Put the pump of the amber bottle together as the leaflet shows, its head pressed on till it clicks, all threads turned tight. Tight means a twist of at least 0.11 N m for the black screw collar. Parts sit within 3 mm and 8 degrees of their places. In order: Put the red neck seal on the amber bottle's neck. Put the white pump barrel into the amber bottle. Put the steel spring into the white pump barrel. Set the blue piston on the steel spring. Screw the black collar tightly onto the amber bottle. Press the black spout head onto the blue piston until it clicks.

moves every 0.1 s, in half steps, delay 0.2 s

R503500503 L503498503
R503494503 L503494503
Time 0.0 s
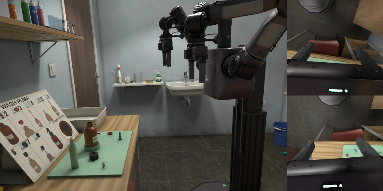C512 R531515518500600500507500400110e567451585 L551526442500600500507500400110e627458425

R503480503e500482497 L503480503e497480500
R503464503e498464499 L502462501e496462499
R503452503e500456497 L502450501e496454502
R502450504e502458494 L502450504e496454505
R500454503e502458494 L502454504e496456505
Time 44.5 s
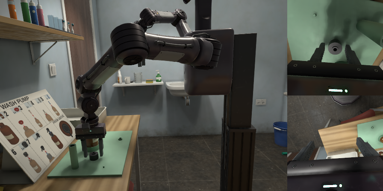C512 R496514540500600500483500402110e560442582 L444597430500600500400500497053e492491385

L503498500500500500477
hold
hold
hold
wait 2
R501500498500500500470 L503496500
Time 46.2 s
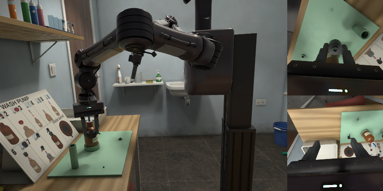C512 R479534511467593487510490401080e542451584 L444568431500600500413500451035e496481382

R461550424492480529500 L493446528500466500500e492458535
R460548426492480529500 L490446541498466499500e489452548
R460548426492480529500 L485454553500466500500e483458559
R460548426492480529500 L482466560500466500500e479476560
R461546424492480529500 L484480557500464500500e479486558
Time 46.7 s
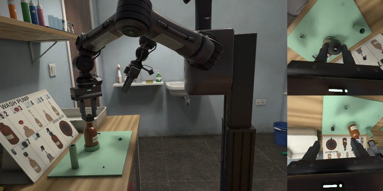C512 R468548490447580472531488406080e526457574 L440555441500600500433500425035e495469391

R463546426494480529500e439568471 L486488548500466500500e483488553
R464546427494480529500 L489498535502476501500e484496541
R466544431493482528500 L493506528502484501500
R475532449494486521500 L499504514
R485520467497492513500
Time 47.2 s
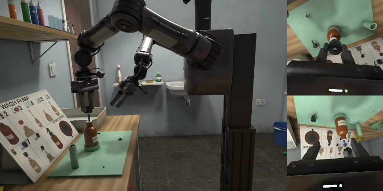C512 R457560470435563458550493414080e511472564 L436554452500600500453500412035e491467402

R494508485498496509500 L504498501500500500500
hold
hold
hold
hold
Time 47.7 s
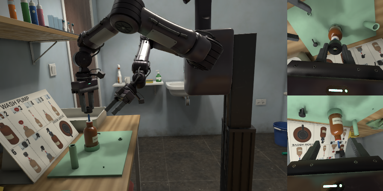C512 R456562467433559455552494415080e508476562 L436554452500600500453500412035e491467403

hold
R503498503
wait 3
R492510494499496504500 L503510500
R480524484498494509500 L503520500
R464542471496490515500 L502526501
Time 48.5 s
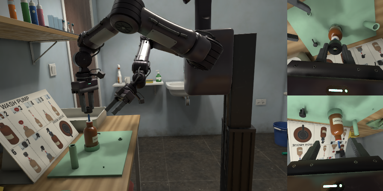C512 R455563467433558454553495416080e508477562 L436555452500600500453500412035e491468403

R450552459495486519500e476586483 L502526501
R450552457496488517500e478598482 L502524501
R455544463497492513500e485580477 L503522503
R459534464e490568474 L506522502e495508506
R461528466499498502500 L506524499e491516508
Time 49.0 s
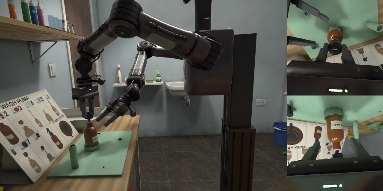C512 R442576457431548446561500421080e502496556 L436562452500600500453500412035e489471403

R466522472 L503520500e491516508
R475516480 L502518501
R489508491 L503510503
hold
hold
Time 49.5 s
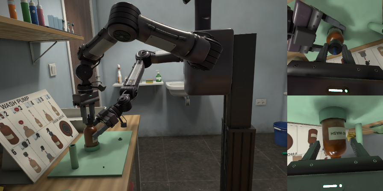C512 R434582450431547445562500422080e501505549 L436567452500600500453500412035e488473403

R502498501500500500472
hold
hold
hold
hold
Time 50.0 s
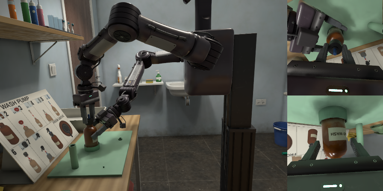C512 R434582450431547445562500422080e501505549 L436567452500600500453500412035e488473403

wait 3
R503498503500500500494
hold
hold
L504504501500544500500
L504504501500586500500
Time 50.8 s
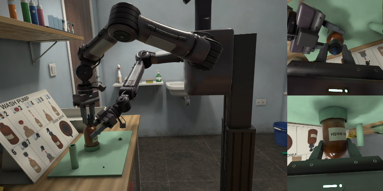C512 R434582450431547445562500422056e501505549 L436567452500600500453500412035e488473403

L504502501500600500500e498494512
L504502501499602502500e495506506
L504502501499602502500
L504502501500602500500e495504509
L502502501500602500500
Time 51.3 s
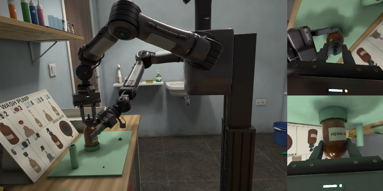C512 R434582450431547445562500422056e501505549 L436567452500600500404500472035e489472404

L502502501499602502500e495506506
L503502503499602502500
L503502500500602500500e496506505
L503502500500602500500
L502502501500604503500e496508502
